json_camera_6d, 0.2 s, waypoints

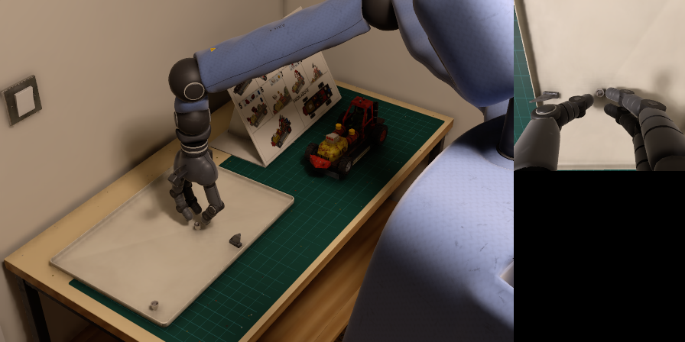R -134 98 1722, 1 81 59, -78 -36 51, 18, tips 0 -21 177, 15 20 178, -15 19 178. Base. Camera 1151, -1 -80 -59
{"arm": {"position": [-0.134, 0.098, 1.722], "rotation": [-0.625, 0.463, -0.629, -0.781, -0.364, 0.508], "gripper": 0.018, "thumb": [0.000, -0.021, 0.177], "index": [0.015, 0.020, 0.178], "middle": [-0.015, 0.019, 0.178]}, "base": [0.000, 0.000, 0.000]}

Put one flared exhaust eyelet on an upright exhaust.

{"arm": {"position": [-0.133, 0.105, 1.726], "rotation": [-0.625, 0.472, -0.622, -0.781, -0.362, 0.509], "gripper": 0.018, "thumb": [0.000, -0.021, 0.177], "index": [0.015, 0.019, 0.179], "middle": [-0.015, 0.019, 0.178]}, "base": [0.000, 0.000, 0.000]}
